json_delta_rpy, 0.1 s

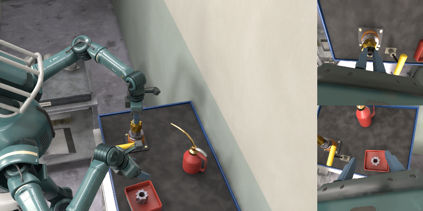R 448 -273 206, 55 23 -80, 38 -92 0, 75. L 500 22 153, 0 1 -100, -17 -99 -1, 16. Base. Camera 263 -1141 1366, 20 69 -69, 97 -25 3

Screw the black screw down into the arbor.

{"left": {"position": {"x": 0.0, "y": -0.4, "z": 0.0}, "rotation": {"roll": -0.1, "pitch": 0.0, "yaw": -11.8}, "grip": 0.09}}
